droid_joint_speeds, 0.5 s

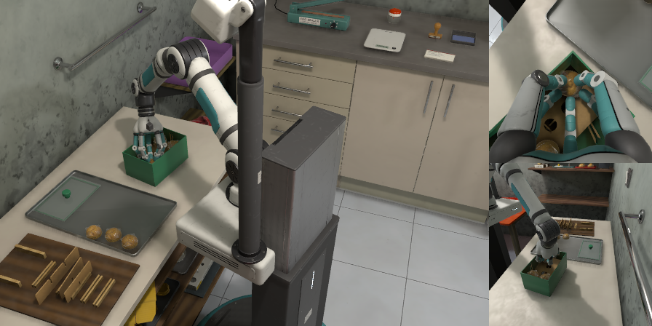R joints 18 50 82 14 76 -21, 566 -104 90, -35 36 -86, 93 1 -37, 31, tips 0 -23 146, 22 -7 147, 14 19 147, -14 19 147, -22 -7 147. Torso joints 648. Base. Camera -548 920 1223, 45 -65 -62, -82 -57 0

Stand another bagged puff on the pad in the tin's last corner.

[-0.03, -0.19, 0.19, -0.05, -0.19, 0.04, 0.72, 0.000, -0.016, 0.000, 0.014, -0.004, 0.000, 0.010, 0.013, 0.000, -0.007, 0.011, 0.000, -0.015, -0.004, 0.000, 0.000, 0.000, 0.000, 0.000]
